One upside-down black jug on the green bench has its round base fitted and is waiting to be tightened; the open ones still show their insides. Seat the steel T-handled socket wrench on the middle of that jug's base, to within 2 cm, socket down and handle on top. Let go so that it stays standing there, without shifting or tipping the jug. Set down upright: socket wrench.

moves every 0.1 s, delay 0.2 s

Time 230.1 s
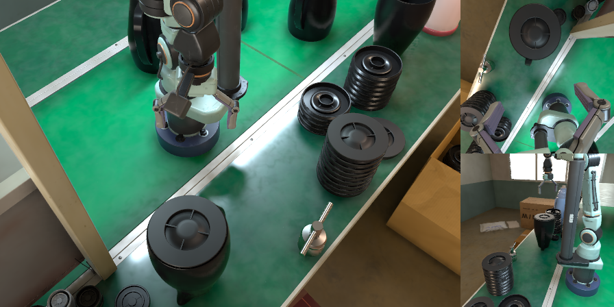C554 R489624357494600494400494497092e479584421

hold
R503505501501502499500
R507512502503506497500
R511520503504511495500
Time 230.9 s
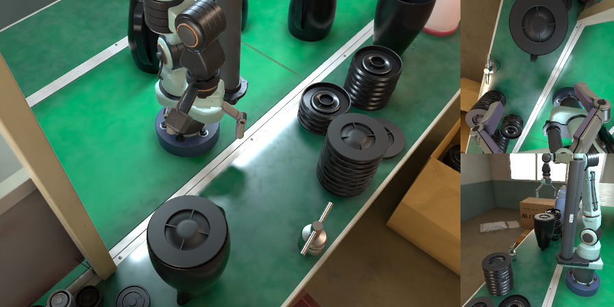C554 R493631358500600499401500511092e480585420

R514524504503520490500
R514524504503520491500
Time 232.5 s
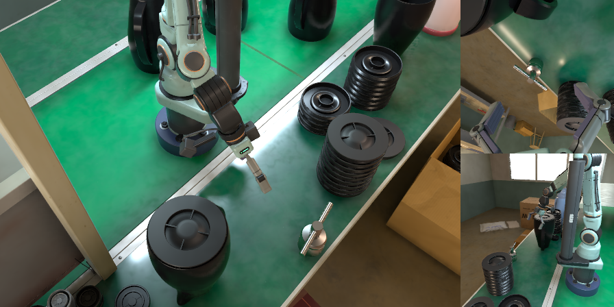C554 R514667364537592487464527589092e480584424

R514524504502521491500
R514524503503520491500
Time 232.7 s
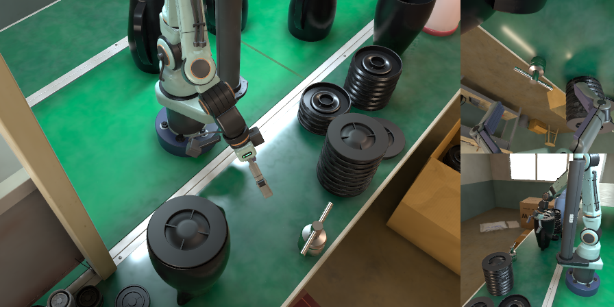C554 R517673365540590482480527594092e482584422

R513523503503520491500
R513524503504520491500
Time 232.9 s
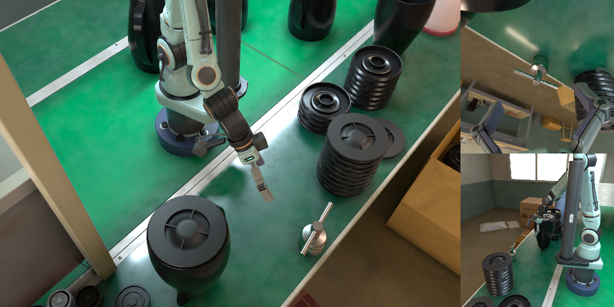C554 R519676365542588479491527596092e483585421

R513523503504520490500
R514523503504520490500
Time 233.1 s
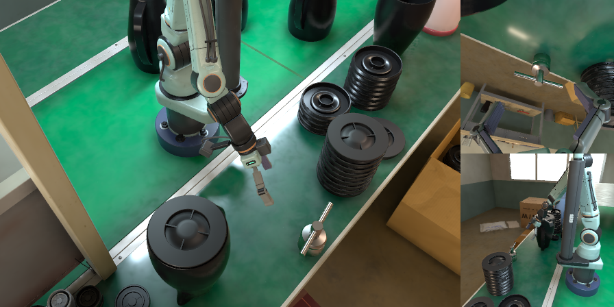C554 R522681366544586475505525597092e485586418

R514522503503520490500
R514522503503520489500
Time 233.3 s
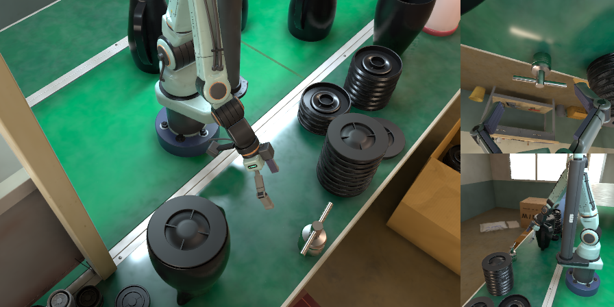C554 R524685366546584472518522596092e488587416

R513522502503519489500
R513522502503519489500
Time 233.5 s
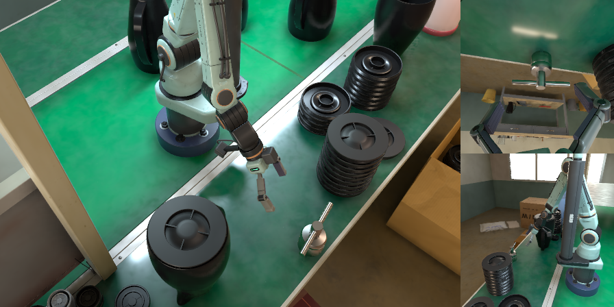C554 R527690367547581467535518592092e491589413

R512521501502519489500
R512519501502518489500
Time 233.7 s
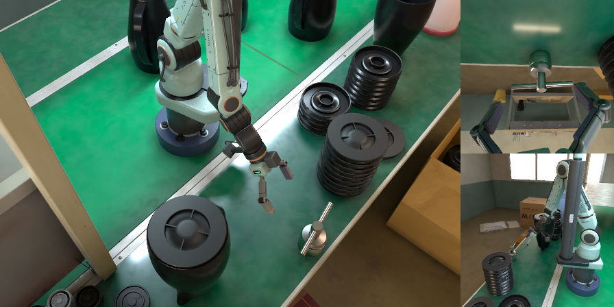C554 R529693367549579463544514589092e495591409

R510517501501516490500e527518490
R509514501501513491500e524516494
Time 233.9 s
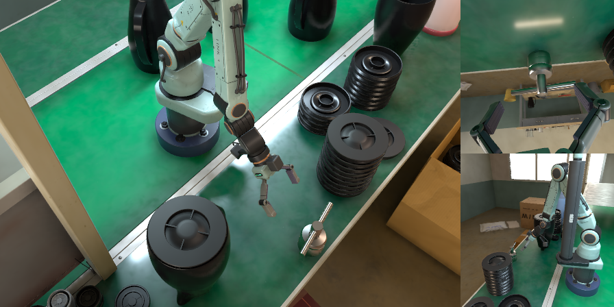C554 R532698367549576458557508581092e499594406

R507511500500510493500e520513496
R504506500500506495500e512509498
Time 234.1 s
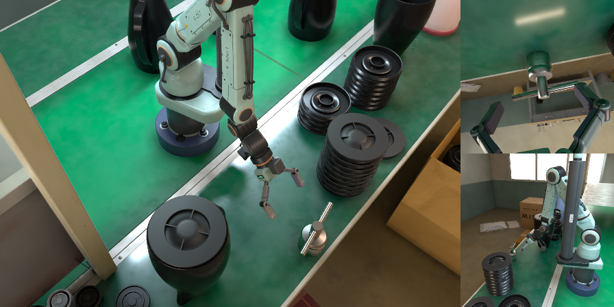C554 R533701367550573453566504575092e504597404

R502503500
hold
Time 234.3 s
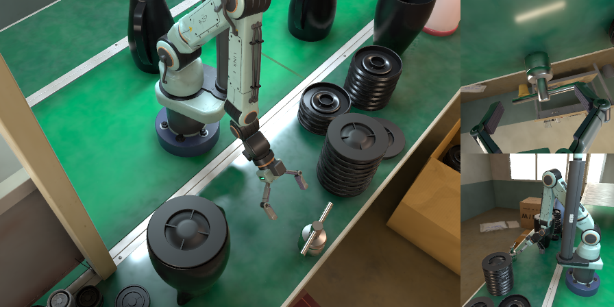C554 R535703367550571450570501571092e508600404

hold
hold
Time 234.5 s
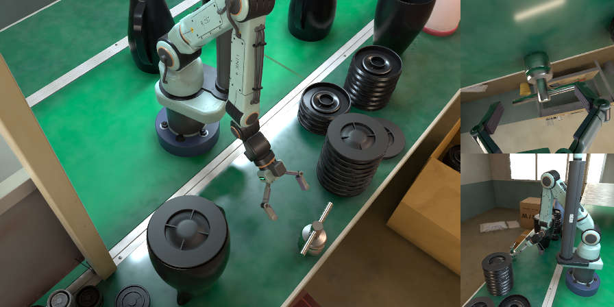C554 R535703368550570450571500570092e509601403

R505508495500500501500e503506493
R510517490e507514486
R517526483e514524481
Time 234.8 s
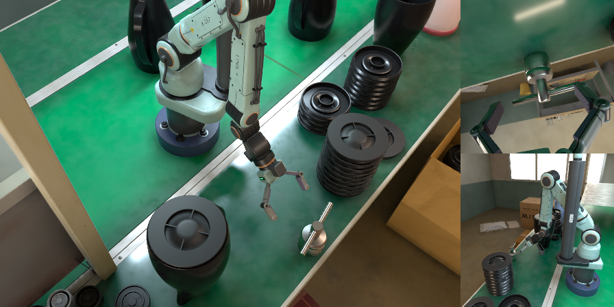C554 R535703368550570450571500571092e510601403

R520531480
R521531480500501500500
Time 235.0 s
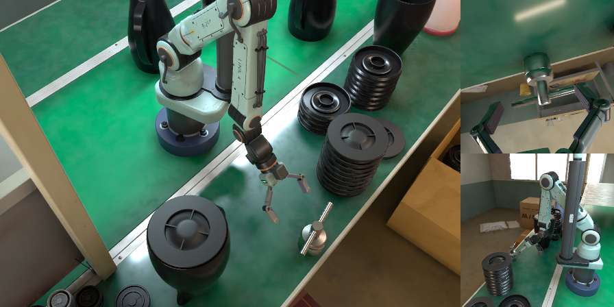C554 R536706366550571450571500571092e511603401

R519528481
R516522484
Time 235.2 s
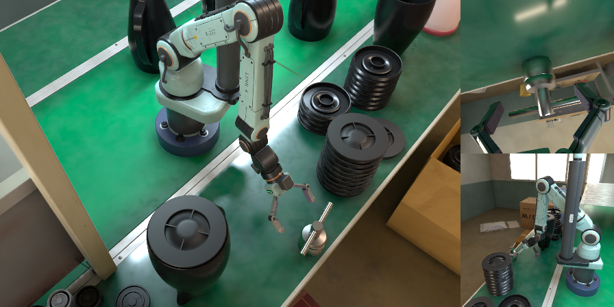C554 R540711362550571450571500570092e514608398

R513517486
R510512489
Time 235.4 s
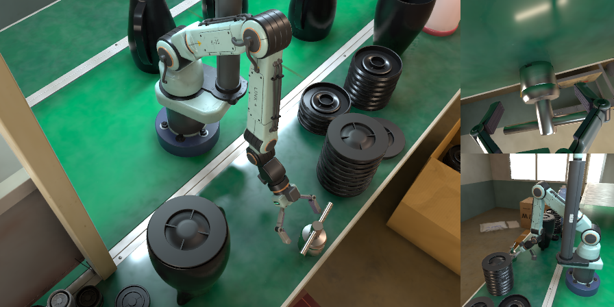C554 R544717359549571449571500570092e517614395

R508508492
R505505495
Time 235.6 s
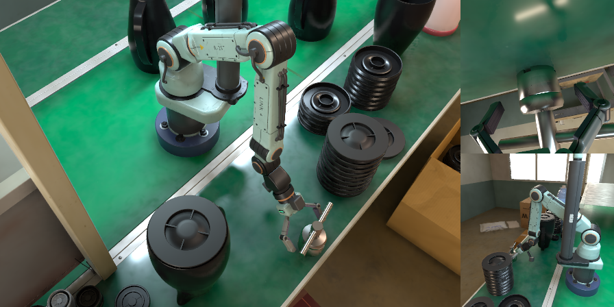C554 R546720356549571449571500570092e519618394

hold
hold
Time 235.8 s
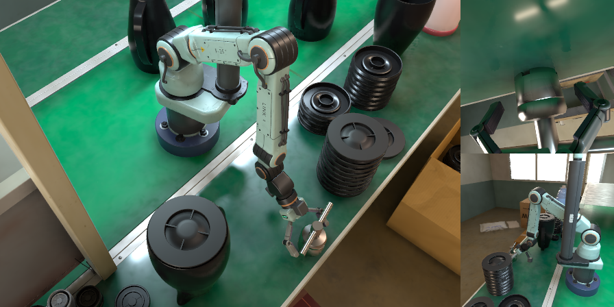C554 R548722355549571449572500570092e520619393

hold
R500500500500500500460
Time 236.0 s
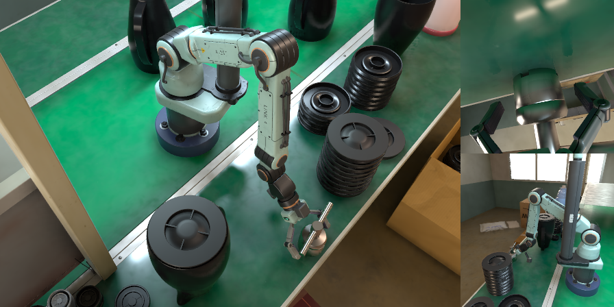C554 R548722354549571449572500570092e520620392

R500500500500500500460
R500500500500500500460
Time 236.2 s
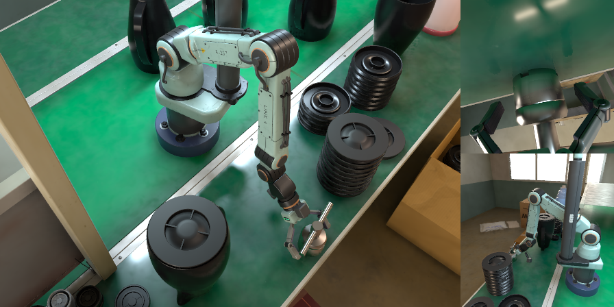C554 R548722354549571449572500570092e520620392

R500500500500500500460
R500500500500500500460
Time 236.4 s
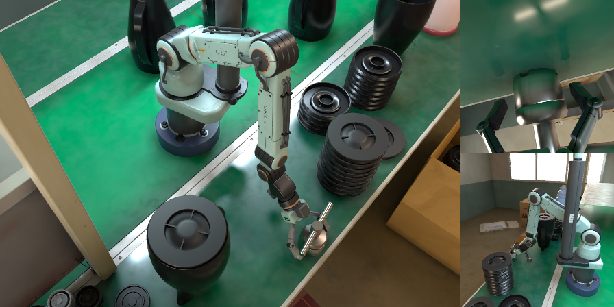C554 R548722354549571449572500570076e520620392

R500500500500500500460
R500499500500500500490
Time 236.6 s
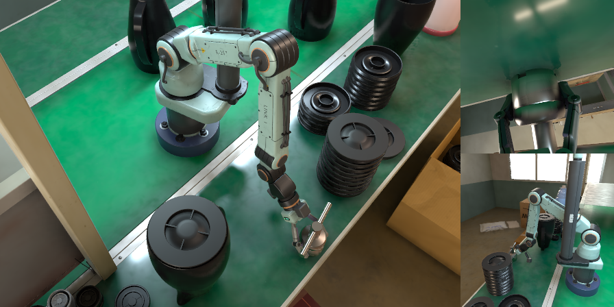C554 R548722354549571449572500570056e520620393

R499492499500500500490
R498482499501500500490
